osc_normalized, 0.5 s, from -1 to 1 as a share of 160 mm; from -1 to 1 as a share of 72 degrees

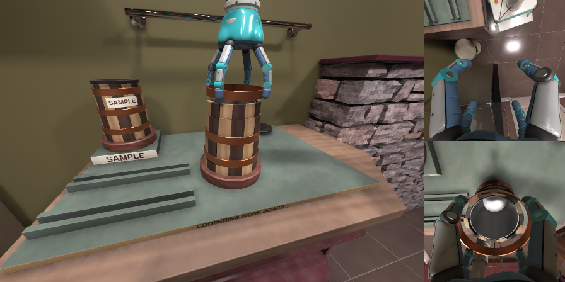R 436 -218 222, 3 1 -100, -85 -53 -3, 117, tips 0 -67 125, 65 0 124, 0 64 124, -64 0 124. L 313 361 283, 1 -1 -100, -88 -47 0, 101, tips 0 58 123, 57 0 123, 0 -57 124, -58 0 123. Base. Head -24 26. Camera 161 -38 255, 82 -37 -43, -41 -91 0

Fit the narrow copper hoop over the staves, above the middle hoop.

[-0.004, -0.001, -0.069, 0.007, -0.037, 0.000, -0.63, 0.000, 0.000, 0.000, 0.001, 0.000, 0.000, 0.000, -0.006, 0.000, 0.001, 0.000, 0.000, 0.000, 0.000, 0.000, 0.000, 0.000, 0.000, -0.61, 0.000, 0.000, 0.000, 0.000, 0.000, 0.000, 0.000, 0.000, 0.000, 0.000, 0.000, 0.000, 0.000, 0.000, 0.000, 0.000, 0.000]
